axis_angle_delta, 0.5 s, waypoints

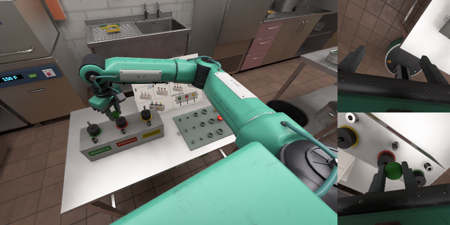R 548 -3 223, 1 0 -100, -62 79 -1, 31. L 449 393 276, 0 0 -100, 26 -97 0, 110. Base. Head -27 48. Camera 125 -34 647, 59 -30 -75, -46 -89 0

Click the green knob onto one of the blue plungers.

right position: 3.9 10.3 2.7; rotation: 0.01 -0.03 1.00 19.6; gripper: 2.4
left position: 0.0 0.0 0.0
base: 0.0 0.0 0.0
head: 0.1 0.0
